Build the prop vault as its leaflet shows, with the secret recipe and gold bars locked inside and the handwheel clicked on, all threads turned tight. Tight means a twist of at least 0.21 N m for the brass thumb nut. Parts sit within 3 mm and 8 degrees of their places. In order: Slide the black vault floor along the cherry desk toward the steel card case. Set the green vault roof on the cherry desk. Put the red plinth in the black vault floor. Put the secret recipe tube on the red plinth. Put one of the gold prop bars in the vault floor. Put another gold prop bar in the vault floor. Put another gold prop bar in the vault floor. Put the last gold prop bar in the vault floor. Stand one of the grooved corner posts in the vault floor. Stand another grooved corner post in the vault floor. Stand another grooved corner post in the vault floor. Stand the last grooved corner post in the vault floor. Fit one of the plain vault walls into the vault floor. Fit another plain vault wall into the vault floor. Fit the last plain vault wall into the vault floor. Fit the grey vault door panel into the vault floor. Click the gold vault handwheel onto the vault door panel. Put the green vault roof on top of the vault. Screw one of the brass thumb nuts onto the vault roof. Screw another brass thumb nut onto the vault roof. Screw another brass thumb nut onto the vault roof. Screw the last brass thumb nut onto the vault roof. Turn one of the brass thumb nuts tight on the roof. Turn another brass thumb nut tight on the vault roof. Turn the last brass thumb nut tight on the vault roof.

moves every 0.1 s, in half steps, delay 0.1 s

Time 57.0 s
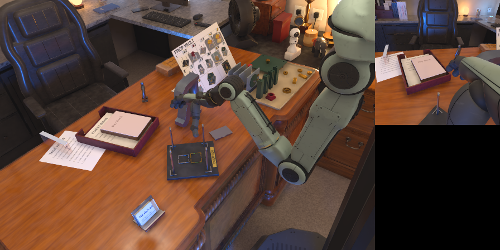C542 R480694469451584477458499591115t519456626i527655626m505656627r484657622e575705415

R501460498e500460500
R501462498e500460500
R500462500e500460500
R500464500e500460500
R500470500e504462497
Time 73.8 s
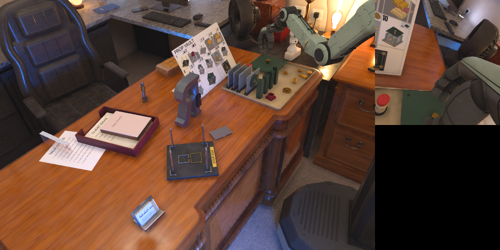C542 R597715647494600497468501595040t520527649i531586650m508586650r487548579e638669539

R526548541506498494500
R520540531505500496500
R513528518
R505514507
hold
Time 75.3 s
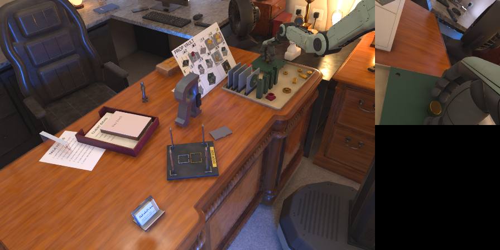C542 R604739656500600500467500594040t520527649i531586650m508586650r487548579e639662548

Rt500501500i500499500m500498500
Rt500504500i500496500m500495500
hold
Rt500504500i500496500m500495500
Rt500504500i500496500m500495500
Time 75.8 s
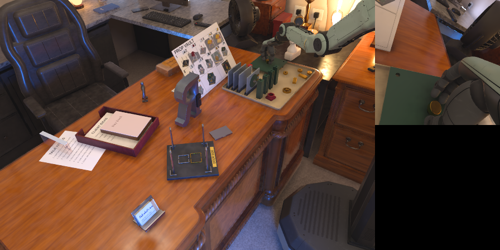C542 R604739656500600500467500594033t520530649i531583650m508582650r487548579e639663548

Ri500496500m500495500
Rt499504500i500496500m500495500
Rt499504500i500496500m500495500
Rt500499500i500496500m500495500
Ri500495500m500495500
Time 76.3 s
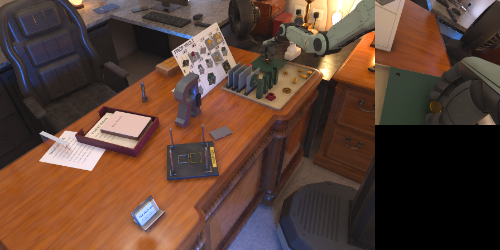C542 R604739656500600500467500594022t520534649i531577650m508575650r487548579e639663548

Ri500495500m500495500
Ri500495500m500499500
Rt500502500i500499500m500499499
Rt500509498i499497499m500496498r500500499
Rt501515497i499495498m500493497r500500496
Ri499494498
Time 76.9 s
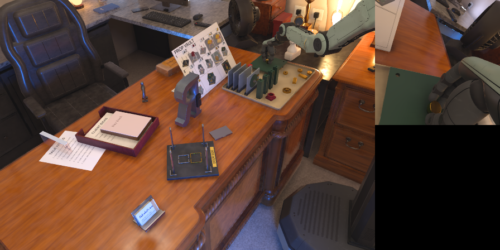C542 R604739656500600500467500594018t520534648i531572650m508571650r487548579e639663548

Rt501513497i499493498m500492497r500500496
Rr500500497
R498500499r500500497
Rr500501497
hold
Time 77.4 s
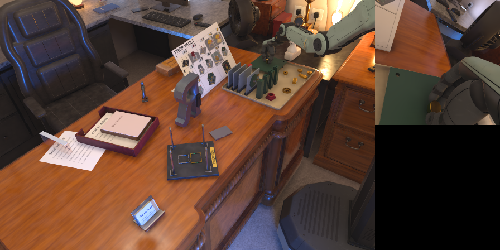C542 R604739656500600500467500594016t520535649i531572650m509570650r487548573e639663548

R498498499t501516496i499492497m499491496r500501497
R498484499t502523493i498489496m499488495r500501497
R498468499t503527491i498486495m499486493
R499446502t503531488i497485494m499484492r500501498
R502424501t503534487i497484494m499483491r500502499
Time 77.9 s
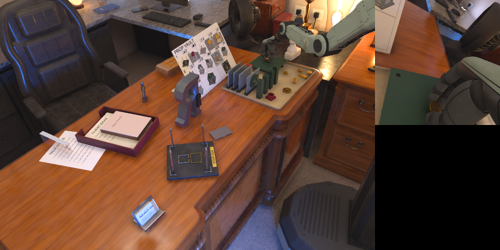C542 R604735656500600500467500594015t520536649i531571650m508570650r487550569e639664547

R503408499
R501402498t503533487
R492414489500500500500
R484434475
R475458454
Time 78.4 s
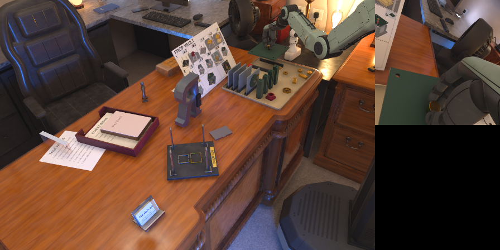C542 R603713654500600501467499594015t521536649i531571650m510570650r487552568e639665545

R465474438
R456486422
R450492412
R447496405
R447494405
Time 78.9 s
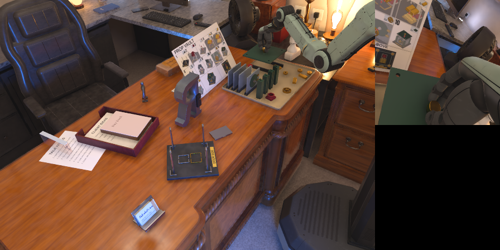C542 R592709635500600501467499594015t521536649i531571650m510570650r487552568e636674532

R448496404
R447496405
R447496405
R447496405
R447496405
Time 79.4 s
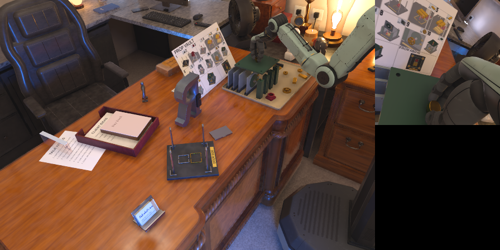C542 R577709609500600501467499594015t521536649i531571650m510570650r487552568e635681515

R447496405
R447496405
R447496405
R448496406
R448496406
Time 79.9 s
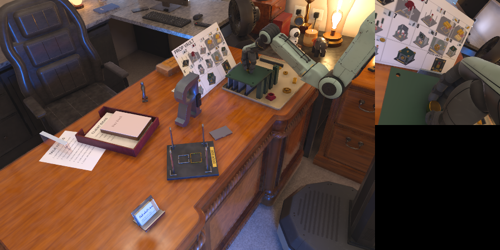C542 R562709583500600501467499594015t521536649i531571650m510570650r487552568e634685502

R447496405
R447496408
R453498415
R457506424m497482491r500500499
R468520442
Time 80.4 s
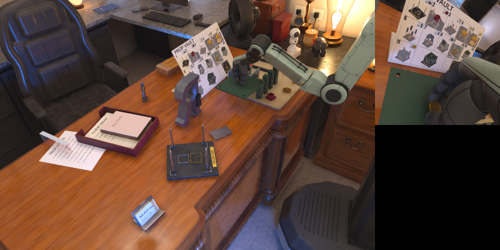C542 R548710559500600501467499594015t521536649i531571650m510570650r487552568e632686494

R480538462
R491562479
R498580492
R499584497
R501574498
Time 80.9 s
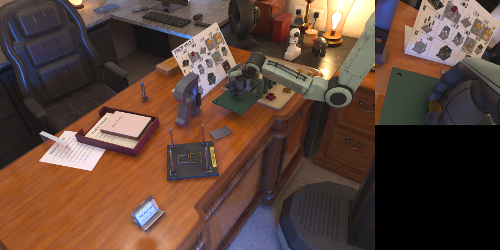C542 R544726551501600500467500594014t521536648i531571650m508569650r487552567e634686490

R501554498
R500534500
R500514500
hold
R502494501
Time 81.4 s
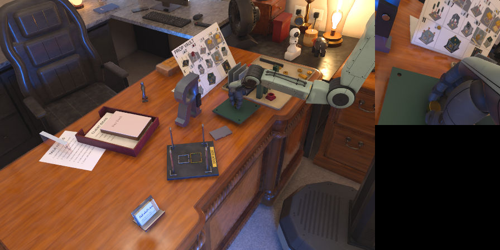C542 R544738551501600500467500594014t521536648i531571650m508569650r487552567e636687489

hold
hold
hold
R502508501501496503500
R503518499503492504500
R504520497503492504500
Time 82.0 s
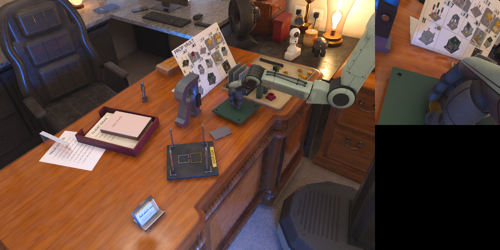C542 R544739552500600501466499594014t521536648i531571650m508569650r487552567e637687489

R501516498501494503500
R500512500502496501500
R502508501t501533487m499484491
hold
hold
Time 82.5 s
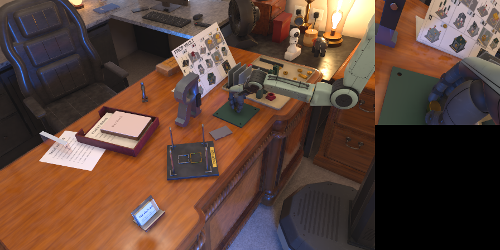C542 R544744551498600502461497592014t521536648i531571650m508569650r487552567e639687488

R500502500t500525492i498488496m499487494
Rt500509498i499496499m500496499
Rt501500500i500501500m500501500
Rt500499500
Ri500501500m500501500
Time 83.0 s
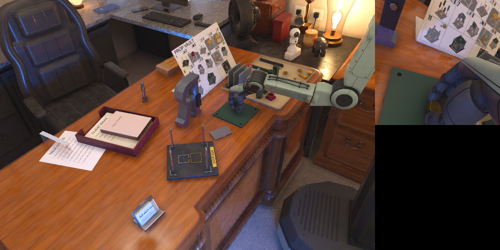C542 R544744552498600502461497592017t521535649i531572650m507570650r487552567e639687488

Rt500500499i500501500m500501500
R501502498t500498500i500503500m500503500
Rt500495500i500508500m501509500r500498504
Rt499492500i499511499m501514499r500497507
Rt499496500i499507500m501510500r500497509
Rt499500500m500504500r500499507
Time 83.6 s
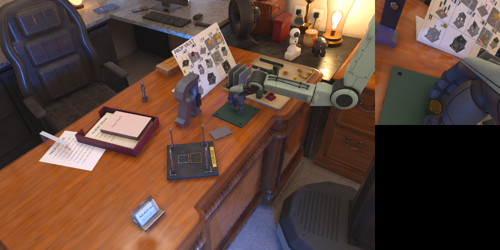C542 R544745551498600502461497592034t520528649i531582650m508582649r487549572e639688488

Ri500499500r500500505
R500496500r500500503
R500484500
R500468500r500500501
R500450500r500500501
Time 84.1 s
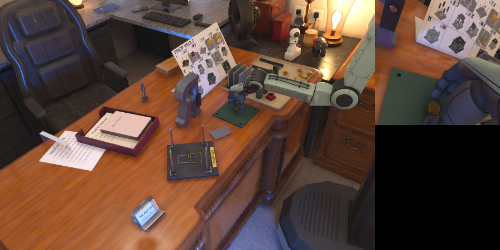C542 R544742551498600502461497592034t520529649i531582650m508583650r487549579e639688488

R500434500
R499418502
R499408502
R500418500
R500434500
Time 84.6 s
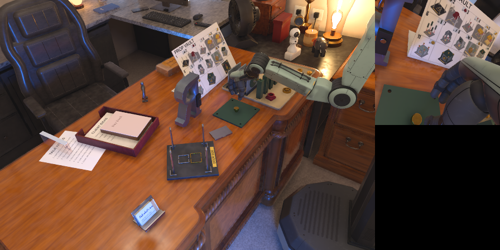C542 R544721551497600503461497592034t520529649i531582650m508583650r487549580e637687489

R500454500498500499500
R503466504498502499500
R517470514499508502500
R532468524497516505500
R549476536496522507500
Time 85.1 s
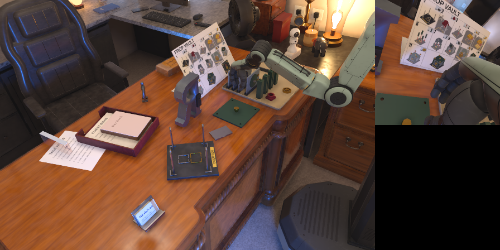C542 R546710553496600502465497594034t520529649i531582650m508583650r487549580e635686491

R557484542495526509500
R547492535496522507500
R531496523500516504500
R515500510
hold
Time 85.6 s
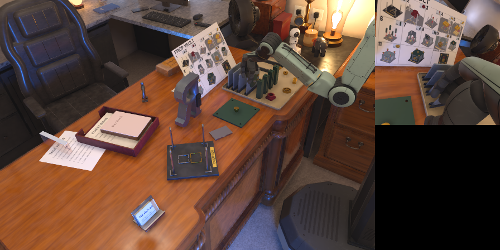C542 R558707562490599500483498599034t520529649i531582650m508583650r487549580e639687491

hold
Ri500501500
Rt500496501i500507502m500495497
Rt500483502i497520503m499480484
R500500500t499469501i495533501m499473464
Rt500464498i492533497m500477452
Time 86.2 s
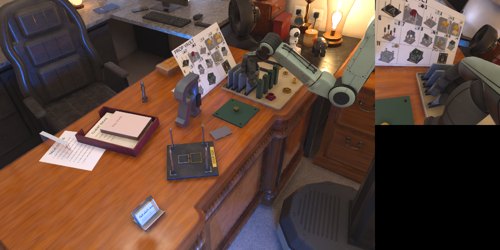C542 R558707562490600500483498599039t520524650i530591652m508575645r487549580e639687491

Rt500473497i493522496m501490459
Ri494510497m501496481
Rm500498492
Rm500500496
R502500501t500502501i499498501
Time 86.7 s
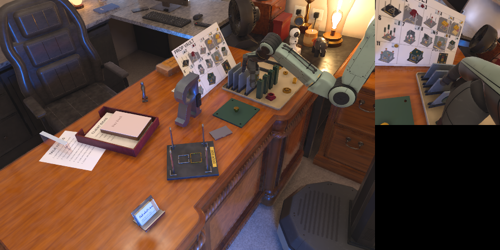C542 R558707562490600500483498599082t519487647i520625648m508551593r487549580e639687491

R510502503499504502500
R519504508498508504500t500505501
R524506511498510504500t500501500i500496501
R524506511500510504500t500506502i500490503m500500499r500500499
R522506510501510503500t501500500i500496501m501500500r500499500
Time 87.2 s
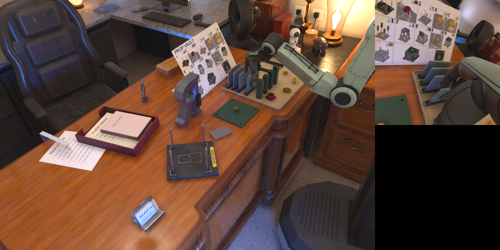C542 R561708563488599500488499599078t519490648i519622649m508553590r487549580e641688490

R523506508501512503500t500503500i500497500m501500500
R523506508498512504500t500502500i500500499m500500501r500500501
R522506510498510504500t500504500i500498499m499500500
R524506511501510503500t500506500i500497500
R524506511501510503500t500503501i500494501m500500499r500500499
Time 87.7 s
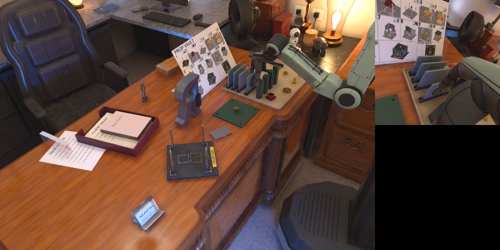C542 R567709565485599501499499600069t520496650i519615650m508553590r487548580e645688489

R523506508500510504500t500516502i501481501m500500496r500500497
R523506508500510504500t500501499i500499499m500500501r500500499
R524506511501510503500t500502498i500501499m500500501r500500501
R524506511501510503500t500499498i500504499
R522506510500510504500t500498500i500497500r500500501
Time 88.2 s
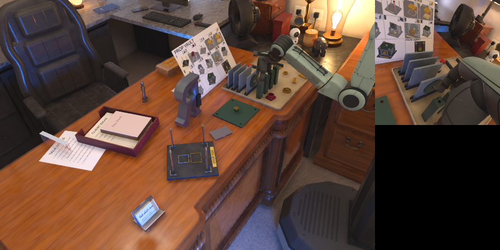C542 R574711568481598503508499600057t520503650i520607650m508552589r487548579e649689486

R523506508500510504500t500509501i501485500m500500497r500500498
R525506509501510503500t500502500i500498500m500500501r499500500
R525506509501510503500t500503499i500499500m500500501r500500501
R522504510501510503500t500503499i499502500r500500501
R522504510501510503500t500503500i500497500
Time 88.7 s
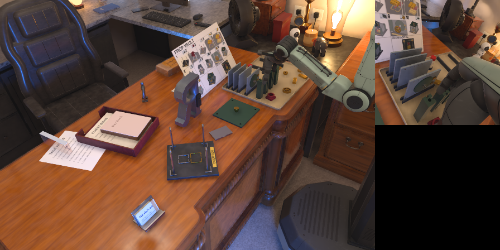C542 R580713571478597505518499598050t520507649i520601650m508552589r486548579e652689484

R522506510501510503500t500505500i500496500
R523508508500512504500t500505500i500496500
R525508509500512504500i500496500
R524510511501510503500t500504500i500495500
R522514510501510503500t500504500
